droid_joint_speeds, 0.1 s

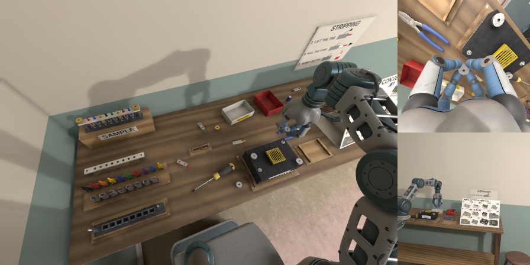R joints -4 -61 36 66 0 78 -106, 424 438 155, 0 0 -100, -99 15 0, 17, tips 0 -19 157, 19 0 157, 0 18 157, -18 0 157. Torso joints 578. Base. Head 70 58. Camera -36 228 696, 18 50 -85, 94 -34 0

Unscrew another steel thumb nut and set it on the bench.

[-0.30, 0.30, 0.04, -0.07, -0.01, 0.03, 1.96, 0.98, 0.000, 0.000, 0.000, 0.000, 0.000, 0.000, 0.000, 0.000, 0.000, 0.000, 0.000, 0.000, 0.000, 0.000, 0.000, 0.00, 0.00, 0.00]
